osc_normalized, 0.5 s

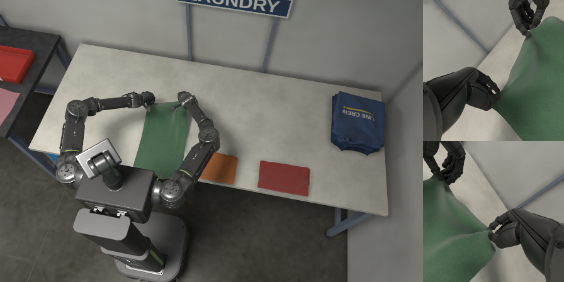R 692 -89 923, 7 4 -100, 89 46 9, 0, tips 13 42 101, 22 52 106, 3 41 102, -11 42 102, -23 43 92. L 663 85 911, 9 -2 -100, -97 24 -9, 0, tips 15 -37 101, 19 -51 106, 3 -49 104, -10 -44 103, -23 -45 92. Base. Camera -289 -410 2467, 45 6 -89, 18 -98 2

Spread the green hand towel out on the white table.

[0.157, 0.000, -0.259, 0.009, -0.008, -0.098, 1.00, 0.000, 0.000, 0.000, 0.000, 0.000, 0.000, 0.000, 0.000, 0.000, 0.000, 0.000, 0.000, 0.000, 0.000, 0.000, 0.128, 0.002, -0.204, 0.000, 0.000, 0.000, 1.00, 0.000, 0.000, 0.000, 0.000, 0.000, 0.000, 0.000, 0.000, 0.000, 0.000, 0.000, 0.000, 0.000, 0.000, 0.000, 0.000, 0.000, 0.000]
